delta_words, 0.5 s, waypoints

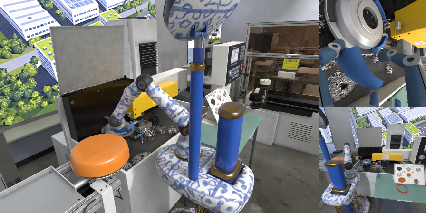R -311 650 1266, -7 54 84, 83 -43 35, 79, tips 0 -62 146, 15 9 141, -51 35 146. Base. Camera 947, -1 38 93, 100 4 0

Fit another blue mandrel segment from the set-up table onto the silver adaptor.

R right 0 tipaway 0 close 15t501528499i499500499m526462495 B571500500
